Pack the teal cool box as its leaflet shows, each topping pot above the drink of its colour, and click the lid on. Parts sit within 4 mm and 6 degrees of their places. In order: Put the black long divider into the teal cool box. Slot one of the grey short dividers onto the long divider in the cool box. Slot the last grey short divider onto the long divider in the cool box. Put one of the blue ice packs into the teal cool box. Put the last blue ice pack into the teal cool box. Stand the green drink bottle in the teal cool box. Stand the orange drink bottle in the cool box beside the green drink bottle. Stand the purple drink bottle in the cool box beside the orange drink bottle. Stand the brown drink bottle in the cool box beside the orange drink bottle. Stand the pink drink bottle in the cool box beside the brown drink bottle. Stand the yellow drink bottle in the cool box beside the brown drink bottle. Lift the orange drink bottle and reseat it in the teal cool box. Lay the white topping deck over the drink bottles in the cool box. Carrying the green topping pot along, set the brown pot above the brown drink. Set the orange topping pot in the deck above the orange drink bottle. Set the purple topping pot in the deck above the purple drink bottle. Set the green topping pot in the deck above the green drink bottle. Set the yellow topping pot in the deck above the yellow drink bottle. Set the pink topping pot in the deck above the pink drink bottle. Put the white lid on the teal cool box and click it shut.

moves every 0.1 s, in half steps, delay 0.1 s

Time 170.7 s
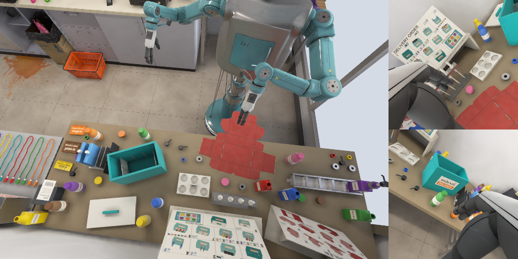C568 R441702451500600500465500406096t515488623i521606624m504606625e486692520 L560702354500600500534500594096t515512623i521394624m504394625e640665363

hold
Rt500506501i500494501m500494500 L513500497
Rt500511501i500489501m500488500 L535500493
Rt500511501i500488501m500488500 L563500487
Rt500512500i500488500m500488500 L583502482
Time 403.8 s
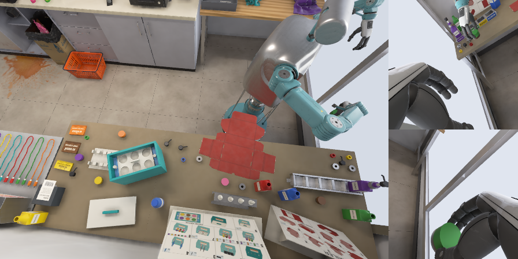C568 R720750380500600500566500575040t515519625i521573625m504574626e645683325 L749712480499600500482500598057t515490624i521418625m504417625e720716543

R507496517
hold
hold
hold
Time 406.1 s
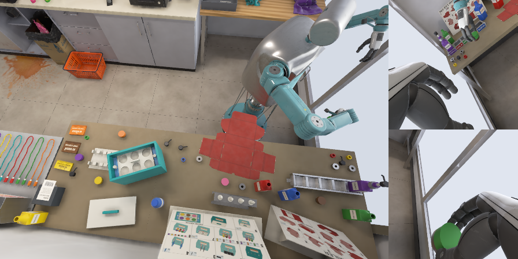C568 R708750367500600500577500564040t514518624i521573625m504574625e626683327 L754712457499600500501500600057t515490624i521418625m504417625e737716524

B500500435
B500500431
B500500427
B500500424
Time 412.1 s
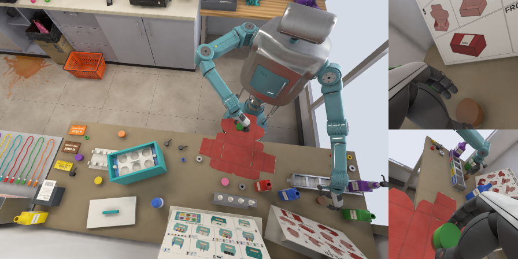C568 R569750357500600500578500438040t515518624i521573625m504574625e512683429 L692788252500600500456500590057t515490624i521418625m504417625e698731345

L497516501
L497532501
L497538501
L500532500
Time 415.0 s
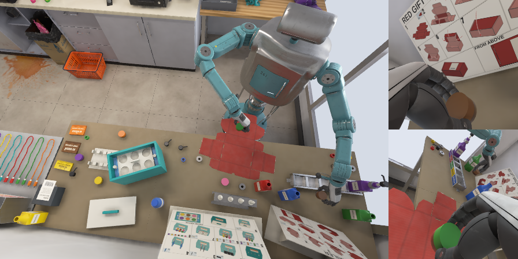C568 R569750357500600500578500438040t515518624i521573625m504574625e512683429 L676767260500600499481501598040t515482624i522427625m504427625e706729348

L427424533500530500500
L430426532502530501500
L439436527502526501500
L453450521502518501500
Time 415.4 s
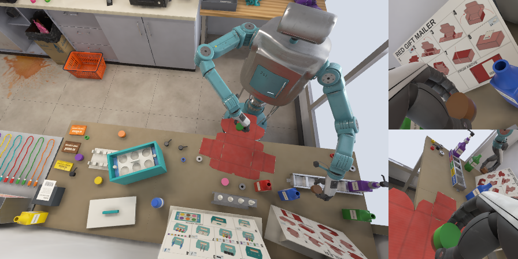C568 R569750357500600500578500438040t515518624i521573625m504574625e512683429 L661752267500600499503501600040t515482624i522427625m504427625e706725346

L471470512500512500500t501496500
L488488505
hold
hold
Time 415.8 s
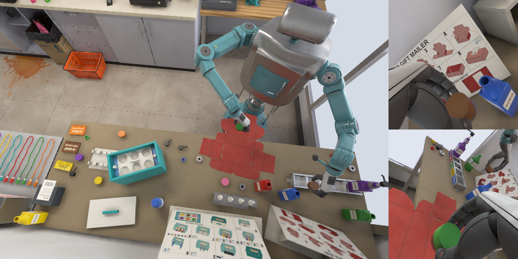C568 R568750357500600500578500438040t515518624i521573625m504574625e512683429 L655745270500600499513501599040t515482624i522427625m504427625e704724343

B501499499
B503495499
B506490500
B509485500
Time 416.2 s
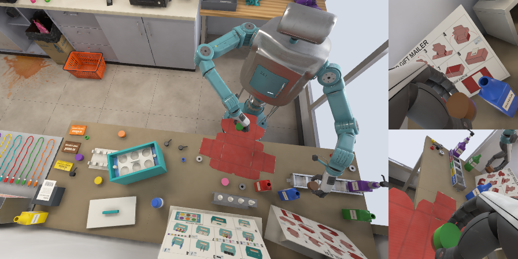C568 R568750357500600500578500438040t515518624i521573625m504574625e511683429 L654745270500600499513500599040t516482625i522427625m504427625e703724343

B513480500
B516475500
B518470500
L497498501 B521466499
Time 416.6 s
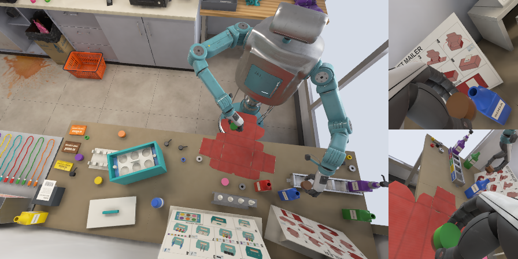C568 R558750358500600500578500438040t515518624i521573625m504574625e501683430 L644745270500600500513500599040t516482625i522427625m504427625e693724344

B524462499
B527458500
B529454500
B530451499
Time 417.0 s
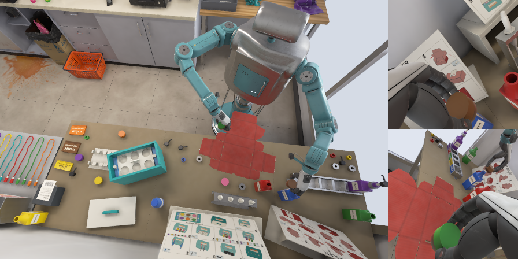C568 R538750359500600500578500438040t515518624i521573625m504574625e482683432 L624745272500600500513500599040t516482625i522427625m504427625e674724345

B532448499
B534445500
B535443500
B536442499
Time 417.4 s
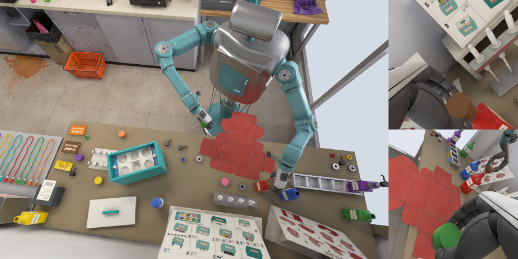C568 R511750362500600500578500437040t515518624i521573625m504574625e455683434 L597744274500600499513501599040t516482625i522427625m504427625e647724348

B538440499
B538439499
B538439499
B538439499
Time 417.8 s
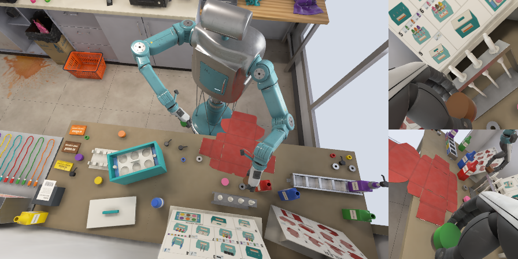C568 R480750365500600500578500437040t515518624i521573625m504574625e424683437 L565744277500600500514500599040t516482625i522427625m504427625e615724350

B538439500
B538439500
B537440499
B536442499
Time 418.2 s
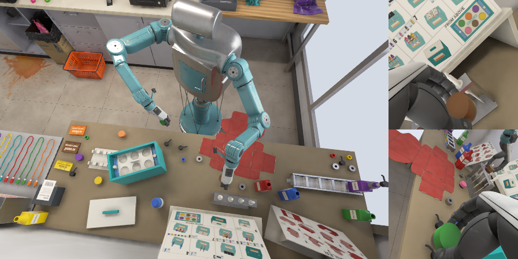C568 R452750367500600500578500437040t515518624i521573625m504574625e392683440 L537744279500600499514500599040t516482625i522427625m504427625e584724353

B534445499
B533448499
B531450499
B529453500
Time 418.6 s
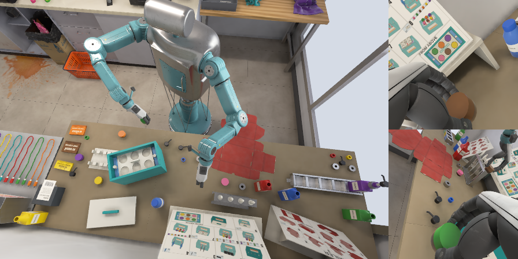C568 R418750370500600500578500437040t515518624i521573625m504574625e363683443 L504744282500600499514500599040t516482625i522427625m504427625e554724355

B527457500
B525461500
B522464499
B519468499
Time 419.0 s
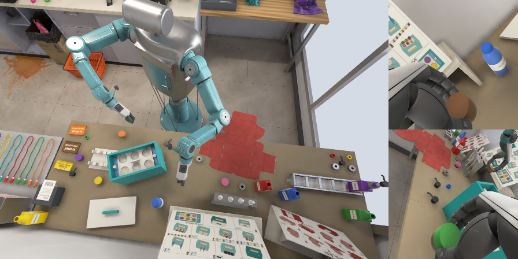C568 R396750372500600500578500437040t515518624i521573625m504574625e340683445 L481744284500600499514500599040t516482625i522427625m504427625e531724357

B517473500
B514479500
B510484500
B507489500
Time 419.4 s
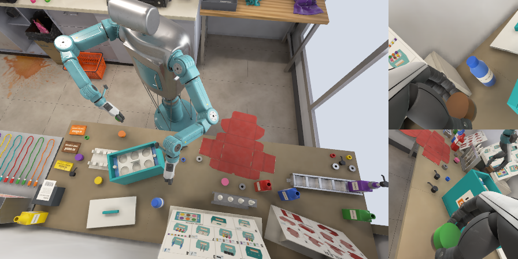C568 R382750374500600500577500437040t515518624i521573625m504574625e326683447 L467744286500600499514501599040t516482625i522427625m504427625e517724358

B504493500
hold
hold
hold
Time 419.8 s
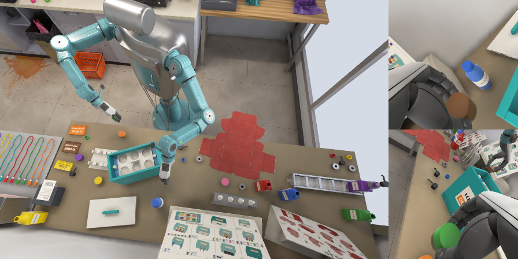C568 R377750374500600500577500437040t515518624i521573625m504574625e322683447 L462744286500600499514500599040t516482625i522427625m504427625e513724359

hold
hold
hold
hold
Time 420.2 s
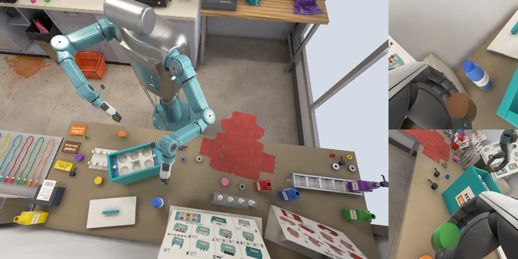C568 R377750374500600500577500437040t515518624i521573625m504574625e322683447 L462744286500600499514500599040t516482625i522427625m504427625e513724359

L496474503500508500500
L488450505500518500500
L466440519500526500500
L441450533500532500500
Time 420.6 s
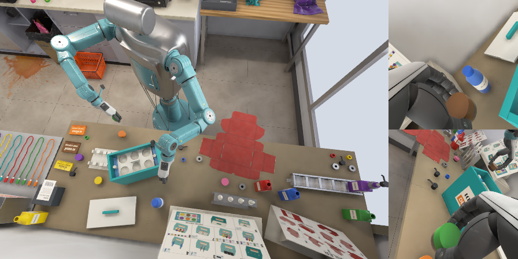C568 R377750374500600500577500437040t515518624i521573625m504574625e322683447 L461738287500600499522501597040t516482625i522427625m504427625e513722358

L417468545500536500500
L405486551502534501500
L400494552502532501500
L399496554500532500500
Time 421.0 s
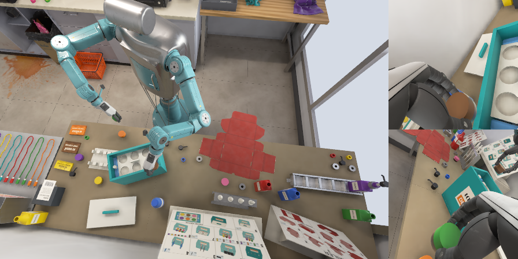C568 R377750374500600500577500437040t515518624i521573625m504574625e322683447 L446732295500600500543500590040t516482625i522427625m504427625e507721354

L399496554500534500500
L401496553502534501500
L408506550502534501500
L417522545502534501500
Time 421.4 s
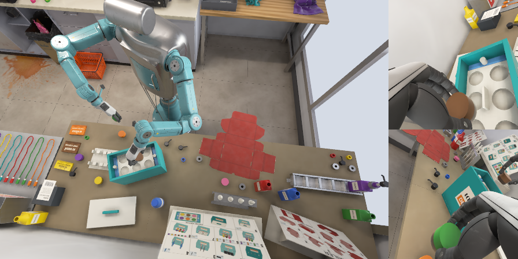C568 R377750374500600500577500437040t515518624i521573625m504574625e322683447 L422731308500600500565500576040t516482625i522427625m504427625e495723351

L439554532499536502500
L464578518499534502500
L487578509502528501500
L496558503502518501500
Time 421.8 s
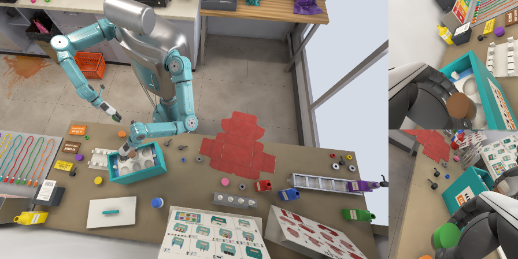C568 R377750374500600500577500437040t515518624i521573625m504574625e322683447 L411744314500600500582500557040t516482625i522427625m504427625e489728353

L500532500500510500500
hold
hold
hold
L501508498
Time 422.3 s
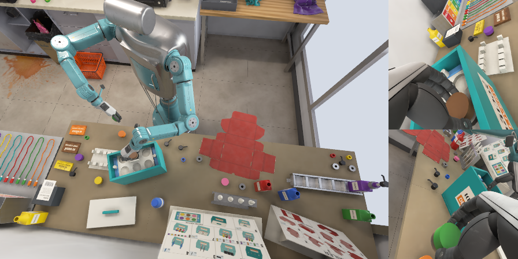C568 R377750374500600500577500437040t515518624i521573625m504574625e322683447 L411749314500600500586500552040t516482625i522427625m504427625e491730355

L501518498
L501522498
L501518498
L500510500
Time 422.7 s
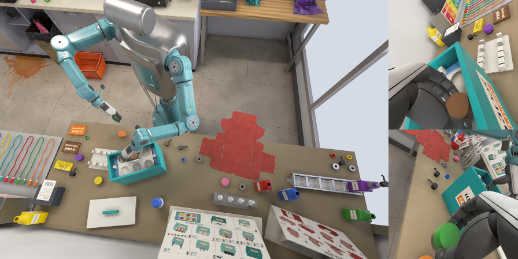C568 R377750374500600500577500437040t515518624i521573625m504574625e322683447 L411752313500600500586500552040t516482625i522427625m504427625e491731356

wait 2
L500502500t500498500i500501500
Lt500501500i500501500m500501500
Li500499500m500499500
Lt500502500i500498500m500498500
Lt500502500i500497500m500497500
Lt500503500i500497500m500496500
Li500497500m500496500
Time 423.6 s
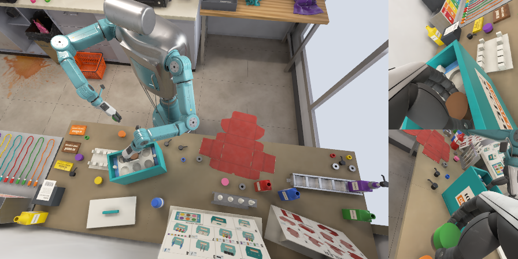C568 R377750374500600500577500437040t515518624i521573625m504574625e322683447 L411754313500600500586500552044t515484625i522425625m504426625e491731356

Lt500501500i500497500m500497500
hold
Lm500499500
hold
Li499500500
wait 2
R484490519 L497492501
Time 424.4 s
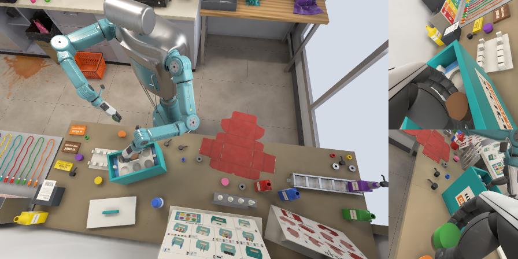C568 R377750374500600500577500437040t515518624i521573625m504574625e322683447 L411754313500600500586500552050t515486625i521421625m504421625e491731356

R465478538 L497480501
R443466559 L497458501
R433462571e459482589 L499436502
R428458576e463480600 L498416504500506500500
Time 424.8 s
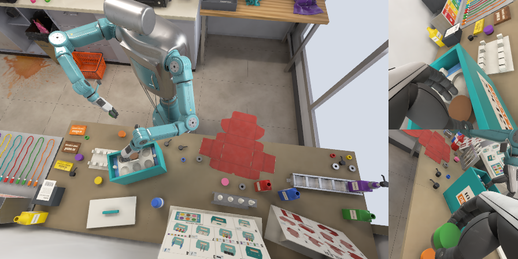C568 R371746381500600500577500437040t515518624i521573625m504574625e317681456 L411749313500600500586500552050t515486625i521421625m504421625e490730355

R432460573 L494408508500510500500
R445466560 L477430529500514500500
R460478543 L458468553500516500500
R478488520 L445514564500516500500
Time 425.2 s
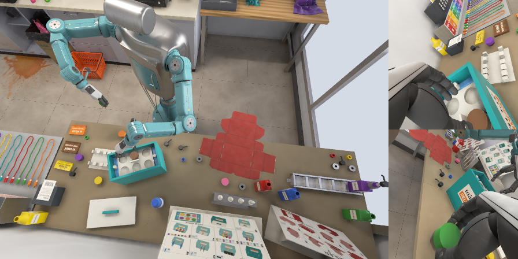C568 R357738396500600499577499437040t515518624i521573625m504574625e311679475 L409733316500600500589500546050t515486625i521421625m504421625e486723350

L443544568500514500500
L442560570502512501500
R500500500 L442562570500512500500
L442562570500512500500
